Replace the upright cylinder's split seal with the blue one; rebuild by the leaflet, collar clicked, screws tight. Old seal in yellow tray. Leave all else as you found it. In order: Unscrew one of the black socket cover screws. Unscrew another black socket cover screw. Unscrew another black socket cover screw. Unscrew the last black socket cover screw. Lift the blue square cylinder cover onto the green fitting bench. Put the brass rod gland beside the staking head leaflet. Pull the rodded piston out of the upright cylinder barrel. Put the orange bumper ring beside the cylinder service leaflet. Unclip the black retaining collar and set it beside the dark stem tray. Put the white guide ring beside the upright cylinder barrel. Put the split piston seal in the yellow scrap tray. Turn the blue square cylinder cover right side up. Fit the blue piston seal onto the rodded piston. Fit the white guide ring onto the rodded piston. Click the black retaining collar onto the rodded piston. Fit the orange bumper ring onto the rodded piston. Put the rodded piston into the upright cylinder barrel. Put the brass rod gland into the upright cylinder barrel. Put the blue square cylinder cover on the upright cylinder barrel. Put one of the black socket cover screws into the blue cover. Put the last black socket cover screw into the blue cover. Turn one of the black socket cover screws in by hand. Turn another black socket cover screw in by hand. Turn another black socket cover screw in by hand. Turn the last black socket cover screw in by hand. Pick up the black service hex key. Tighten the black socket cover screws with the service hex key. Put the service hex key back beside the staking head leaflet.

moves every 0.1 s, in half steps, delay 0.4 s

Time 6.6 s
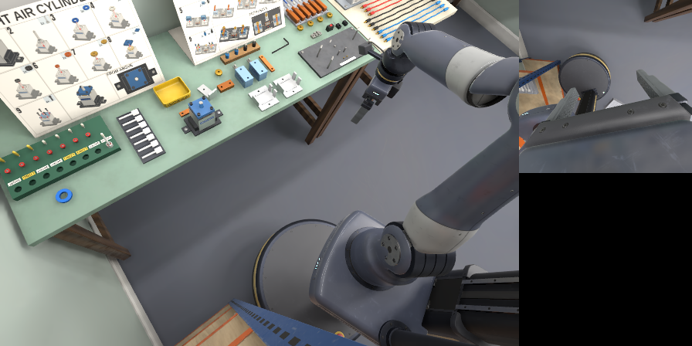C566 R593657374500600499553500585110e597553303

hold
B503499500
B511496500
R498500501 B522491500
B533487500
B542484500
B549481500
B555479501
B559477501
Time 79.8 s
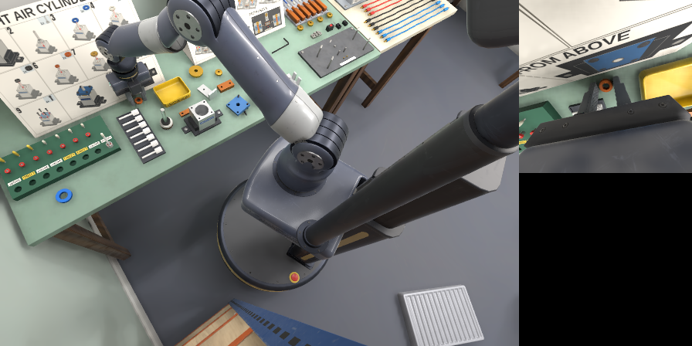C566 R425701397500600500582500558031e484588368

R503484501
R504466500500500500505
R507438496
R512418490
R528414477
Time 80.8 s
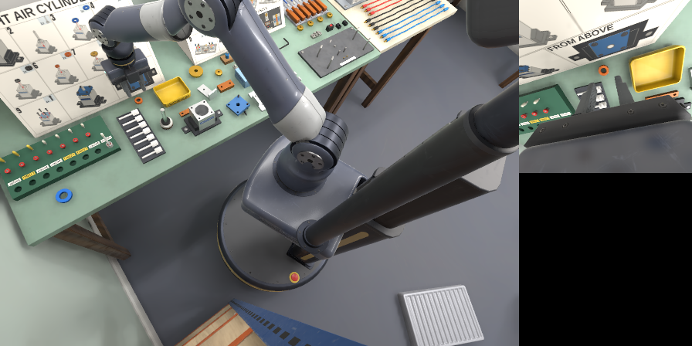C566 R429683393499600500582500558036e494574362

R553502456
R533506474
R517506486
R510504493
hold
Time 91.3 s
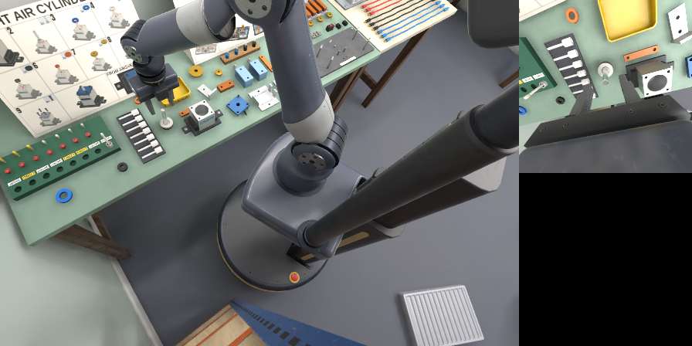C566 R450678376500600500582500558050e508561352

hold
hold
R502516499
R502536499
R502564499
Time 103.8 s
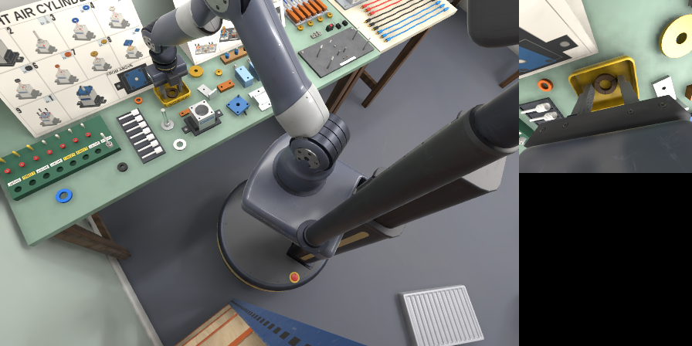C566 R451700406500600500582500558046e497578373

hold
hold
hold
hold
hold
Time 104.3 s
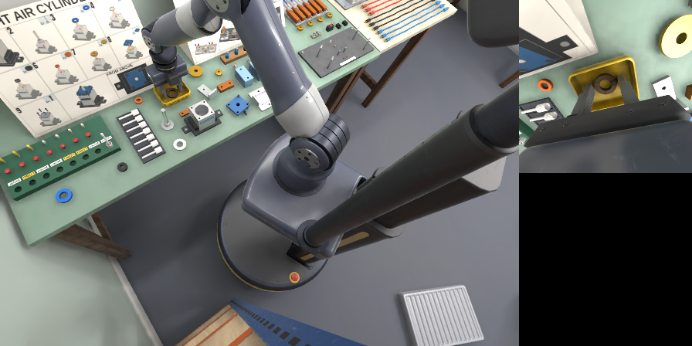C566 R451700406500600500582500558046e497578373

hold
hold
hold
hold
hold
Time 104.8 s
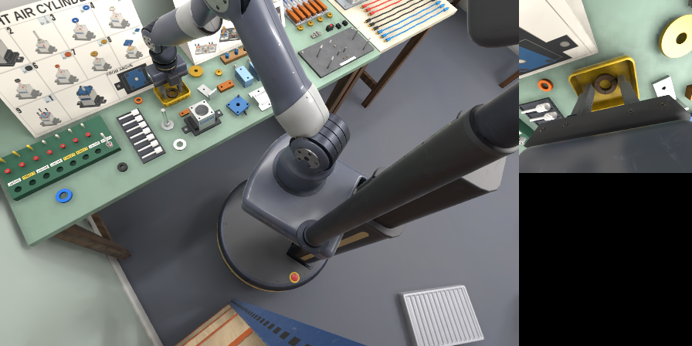C566 R451700406500600500582500558046e497578373

hold
R503488501
R503474501
R506450501
R513432499502504499528
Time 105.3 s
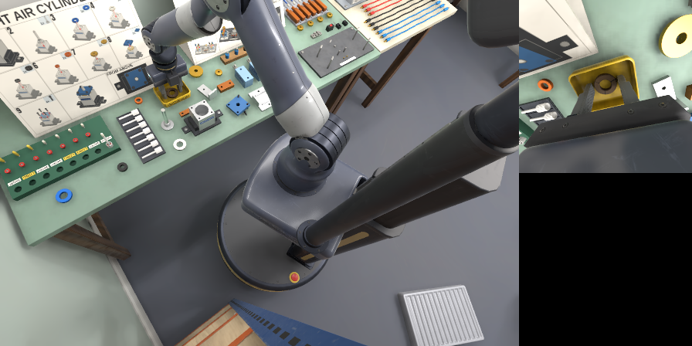C566 R451700406500600500582500558046e497578373

R537434495508522497500
R559450492514542496500
R570468490520556494500
R571480488522560493500
R571488485522560493500
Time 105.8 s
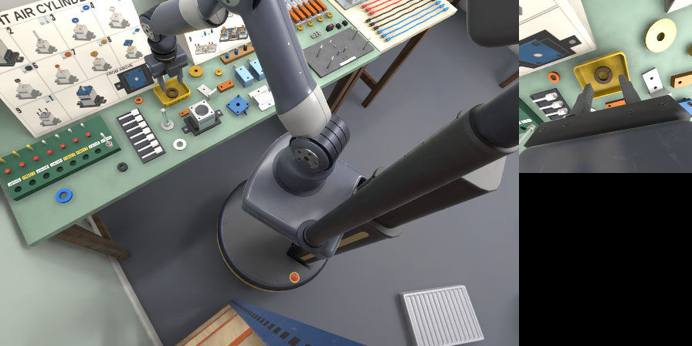C566 R454687406501600502585498552058e504570369

R574492485522562493500
R578498485522562493500
R583504484522562493500
R586516482522562493500
R588528481522560493500
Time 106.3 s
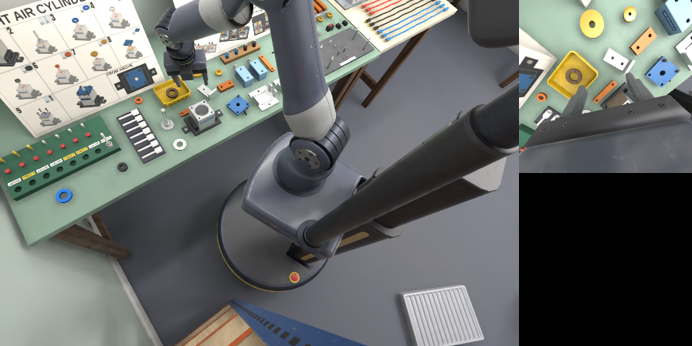C566 R473682403512598518599488499074e513561360

R583536482520556494500
R572534482516548495500
R552524488511534498500
R531516492506518498500
R514508496503508498500
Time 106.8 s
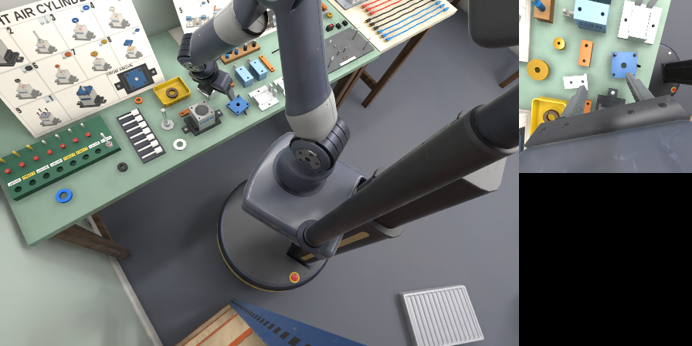C566 R496687398531592526582488444074e514560359

R506504498502504499500
hold
hold
hold
hold
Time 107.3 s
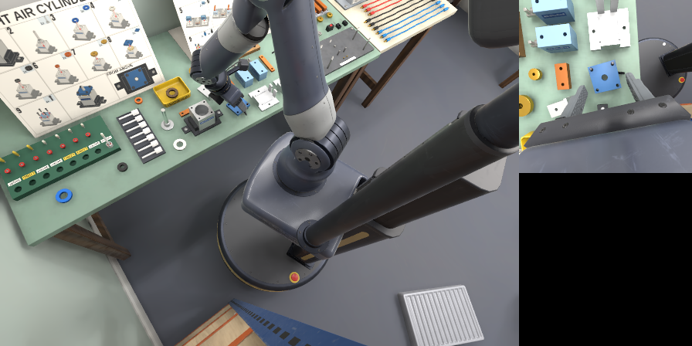C566 R504691396537590525571491430074e512562361

hold
hold
hold
hold
hold
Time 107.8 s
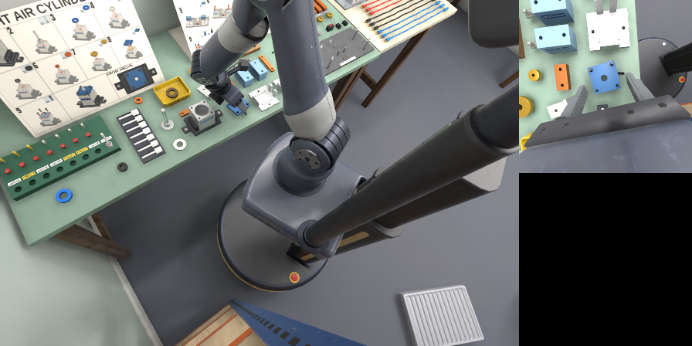C566 R504691396537590525571491430074e512562361

hold
R503512501
R502526499499502498500
R502532499
R500528500
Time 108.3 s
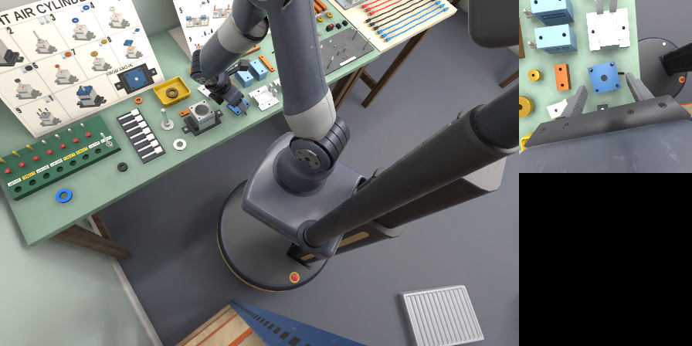C566 R504691396537590525571491430074e512562361

R500518500
R500508500
hold
R503500501
R503500501498500501460
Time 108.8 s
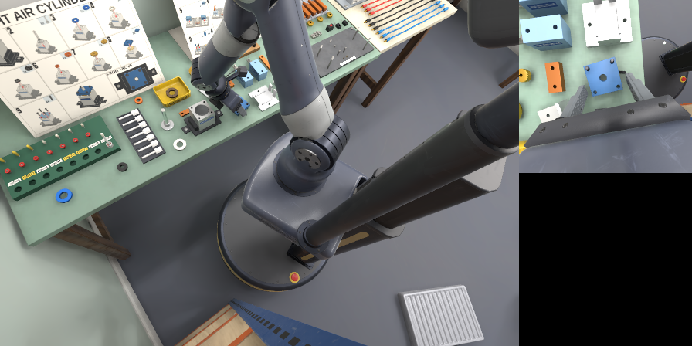C566 R504698396538589524570490429074e506566365

R502500499498500501460
R502498499500500500460
R502498499500500500460
R501498502500500500490
R501500502500500500490
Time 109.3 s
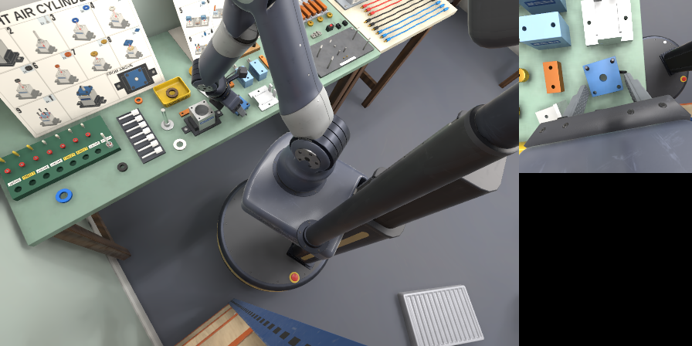C566 R504698396537590524570489429059e506566365

R500500500500500500490
hold
hold
hold
hold
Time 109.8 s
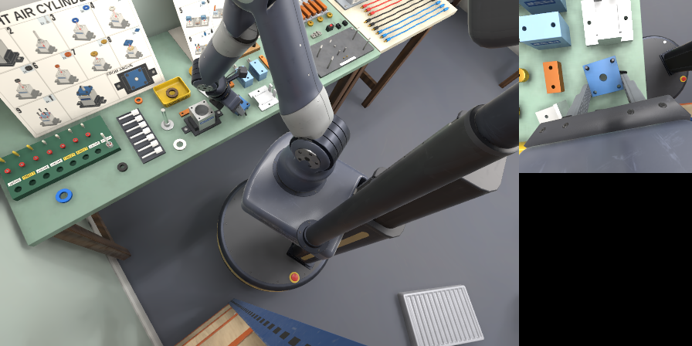C566 R504698396537590524570489429058e506566365

hold
hold
hold
hold
hold
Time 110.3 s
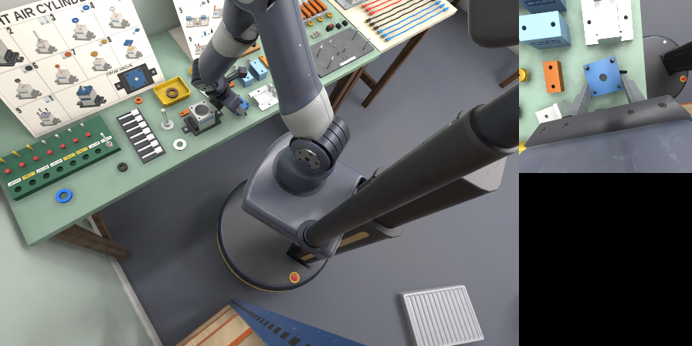C566 R504698396537590524570489429058e506566365

hold
hold
hold
hold
hold
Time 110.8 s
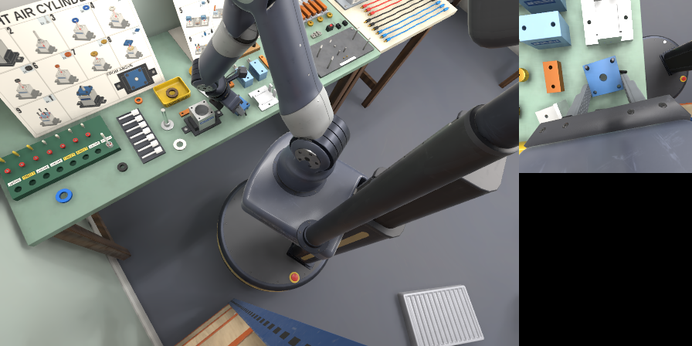C566 R504698396537590524570489429058e506566365

hold
hold
hold
hold
hold
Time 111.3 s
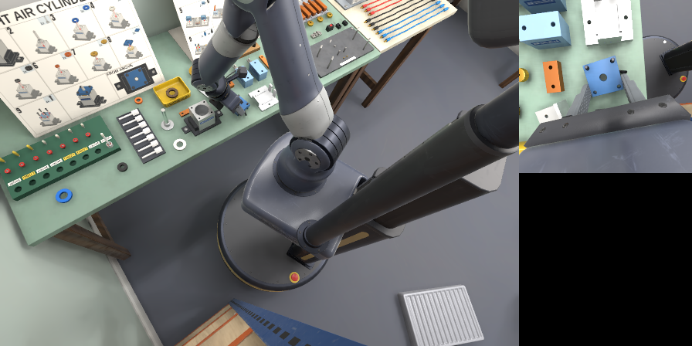C566 R504698396537590524570489429058e506566365

hold
hold
hold
hold
hold
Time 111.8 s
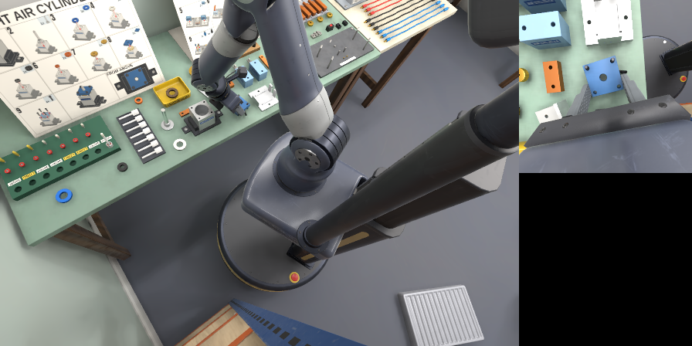C566 R504698396537590524570489429058e506566365

hold
hold
hold
hold
hold
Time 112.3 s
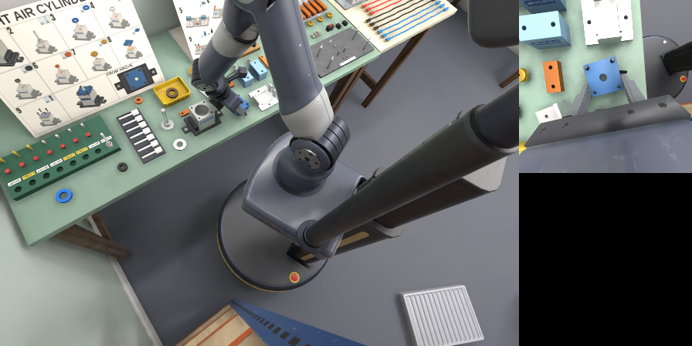C566 R504698396537590524570489429058e506566365

hold
hold
hold
hold
hold
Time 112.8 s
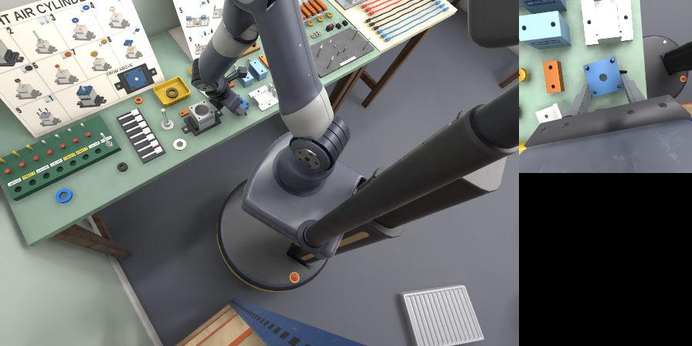C566 R504698396537590524570489429058e506566365

hold
hold
hold
hold
hold
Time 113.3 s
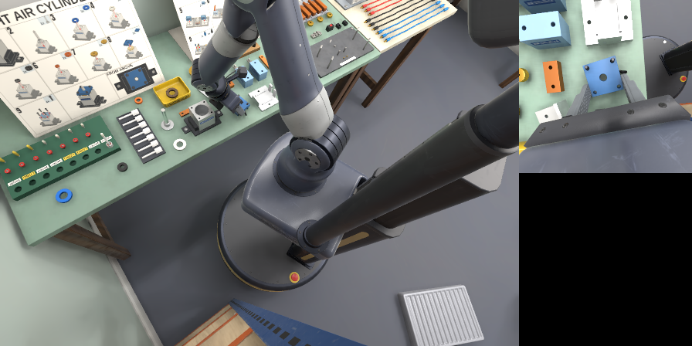C566 R504698396537590524570489429058e506566365

R503496501499500503500
R503494501498500508500
R503492501495500515500
R501492502491502520500
R503492501487502525500
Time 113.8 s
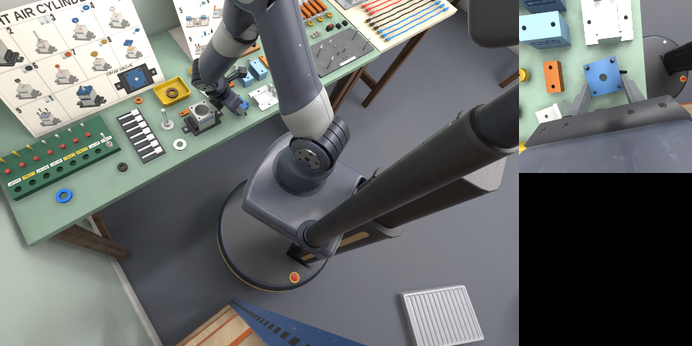C566 R504698396537590523570490429058e507566365

R503490501486502526500
R503490501484502527500
R500490504483504525500
R502490506483504525500
R502490506483504525500
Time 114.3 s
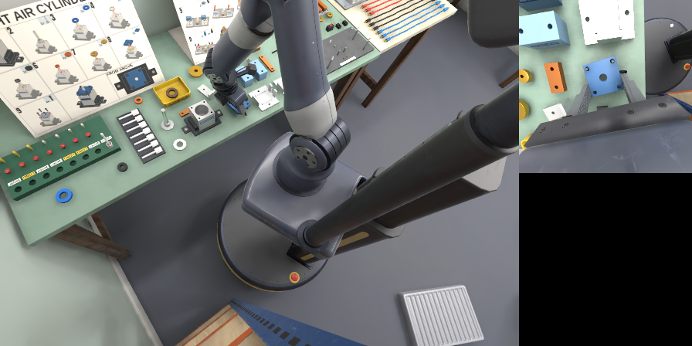C566 R504696396519597515570497429058e517561366

R502490506482504524500
R500490507481504522500
R501492509481504522500
R501492509479504523500
R503492508479504523500
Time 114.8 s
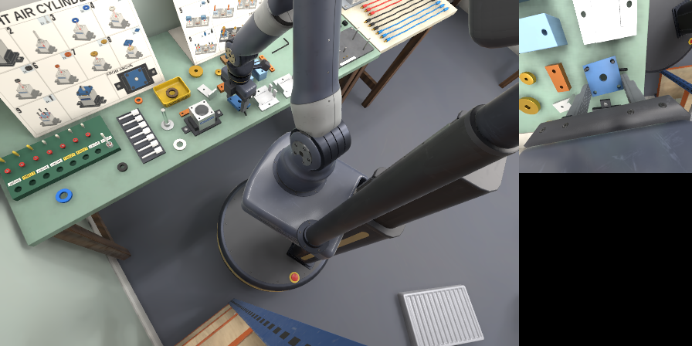C566 R504694397496600498567501426058e527558369

R503492508481504522500
R504492509481506522500
R504494509482506524500
R504494509482506524500
R504494509482504524500
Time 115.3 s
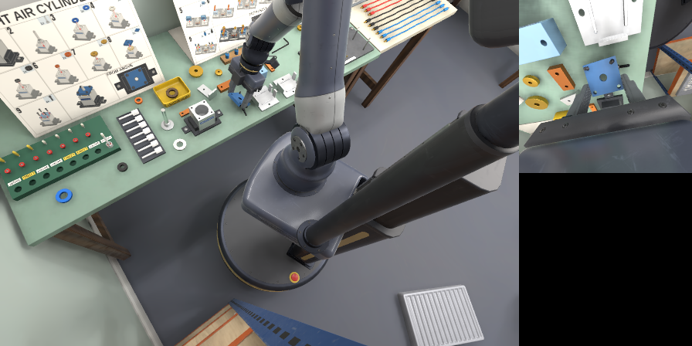C566 R505692400475595481564501423058e534560376

R504494509482504524500
R505496508480504525500
R507498507483504525500
R507498507483504525500
R507496507482502524500
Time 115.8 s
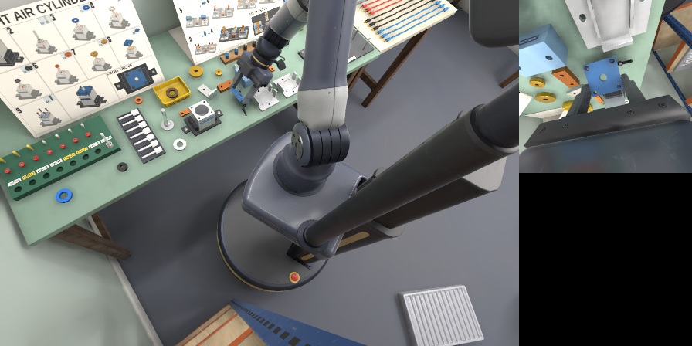C566 R505690402454582467560501420058e540565387

R507496507480502525500
R509494506482502524500
R510492505483504525500
R507486503485508524500
R502484499487514520500
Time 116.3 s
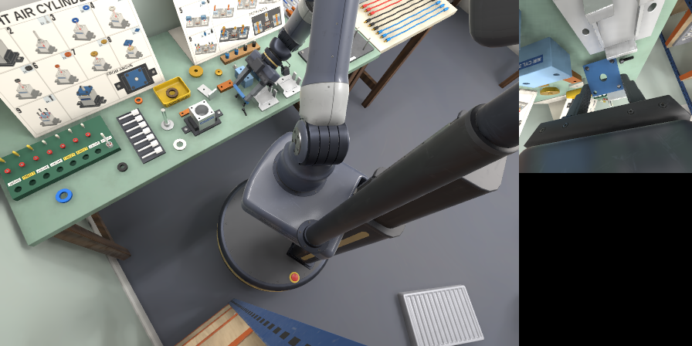C566 R507690405436563456557501418058e547574398

R500486496491520515500
R498490494492526513500
R497494492495528510500
R495496492498528508500
R493498490499530506500
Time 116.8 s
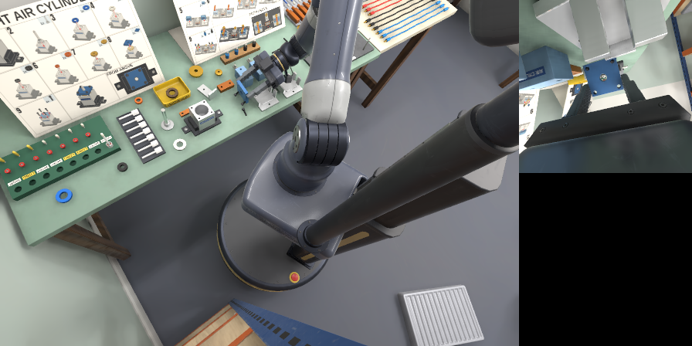C566 R508687405420543457548500412058e554581404

R493500490498530504500
R493500490498530504500
R493500490500530504500
R493500490500530504500
R492500491499530506500
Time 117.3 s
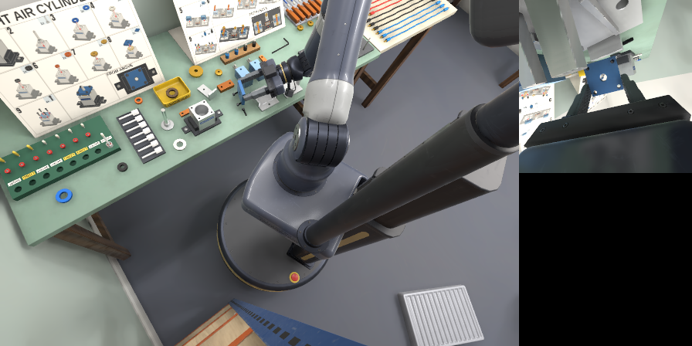C566 R507686403409536480522500402058e559581404

R491500489499530503500
R492504488501530502500
R492506488500528500500
R492508491500524500500
R494508494500518500500
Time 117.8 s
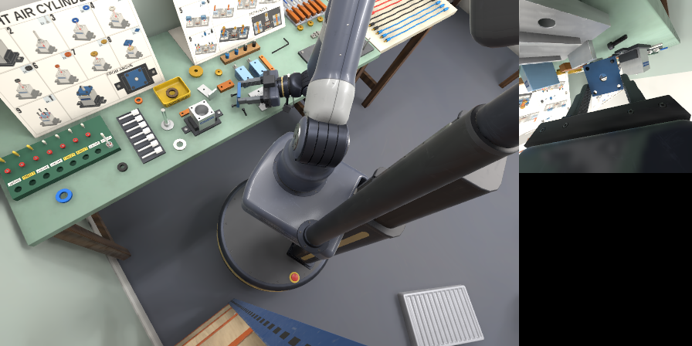C566 R505686401406532506493500400058e561583405

R498508497500512500500
hold
R499502498
hold
hold
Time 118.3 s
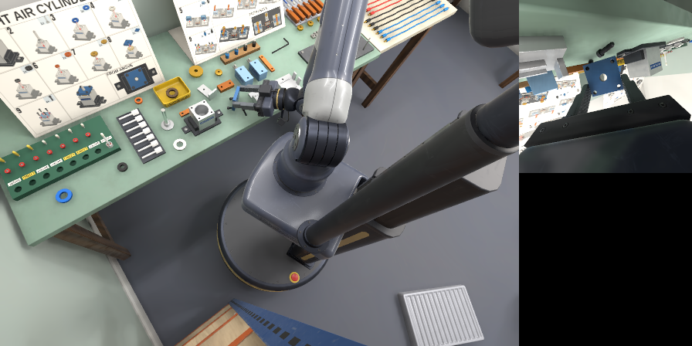C566 R503688399409533525474500404058e559589410

hold
hold
hold
R499498498
hold
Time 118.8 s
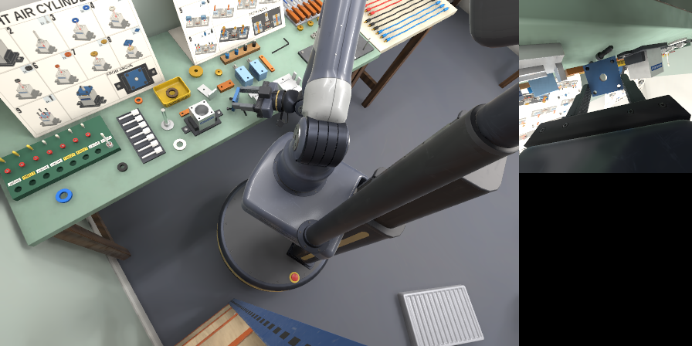C566 R503689399409533525473500404058e559589410

R499498498
hold
hold
hold
hold
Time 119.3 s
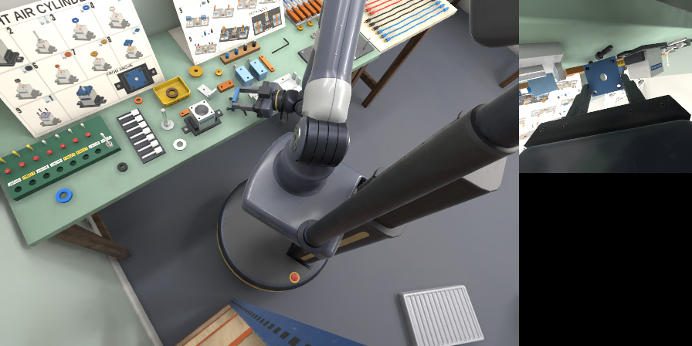C566 R503689399409533525473500404058e559589410

hold
hold
hold
hold
hold
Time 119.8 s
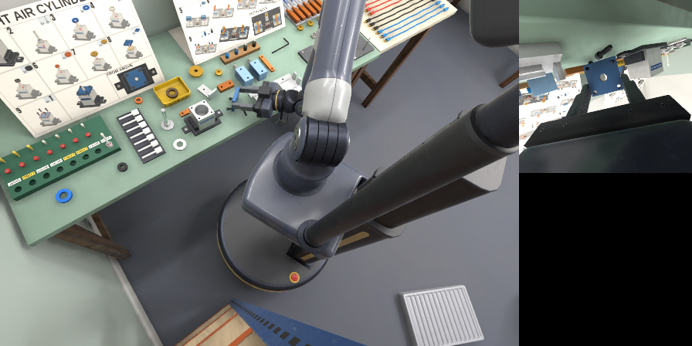C566 R503689399409533525473500404058e559589410

hold
hold
hold
hold
hold
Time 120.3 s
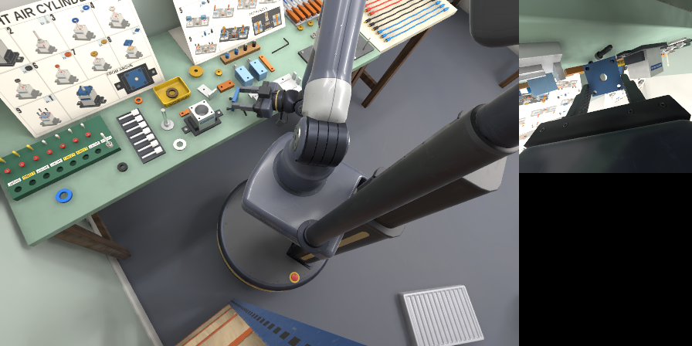C566 R503689399409533525473500404058e559589410

hold
hold
hold
hold
R499502498501500502500
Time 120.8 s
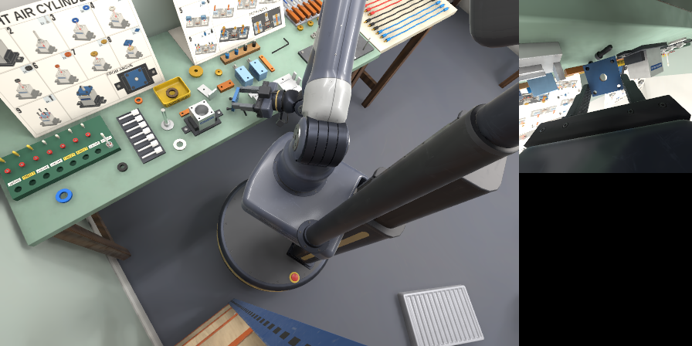C566 R503689399409533525473500404058e559589410

R497504499
R498506501
R500506500498500501500
R500504500
R500504500
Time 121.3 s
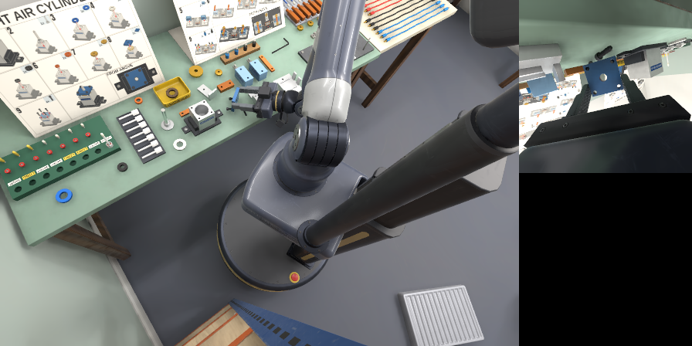C566 R503689399409532526473501404058e559590411

R499504498
hold
R500500500
hold
hold
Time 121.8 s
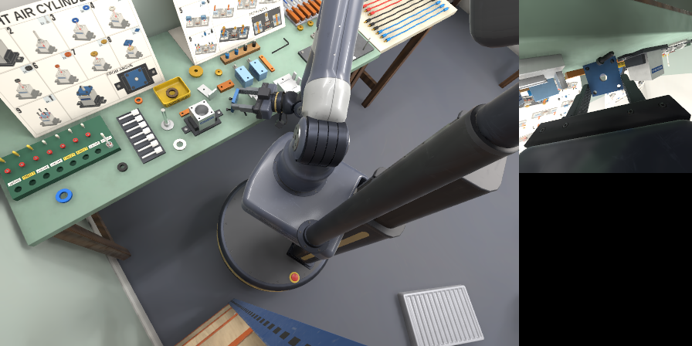C566 R503690399409531525473500404058e559592412

hold
hold
hold
hold
hold
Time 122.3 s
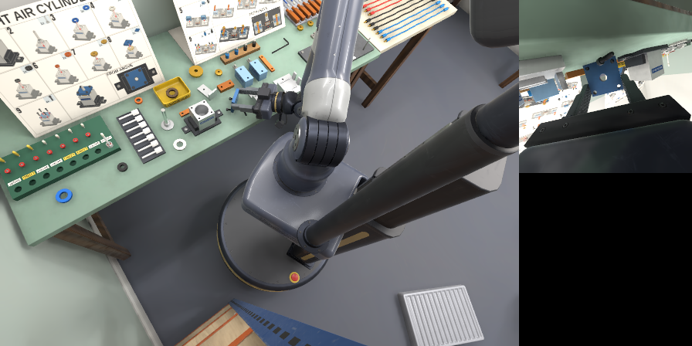C566 R503690399408532525473499404058e559592412

hold
hold
hold
hold
hold
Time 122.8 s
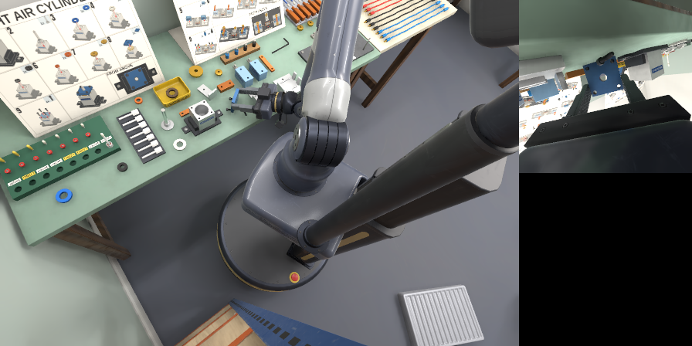C566 R503690399409532525473499404058e559592412

hold
hold
hold
hold
hold
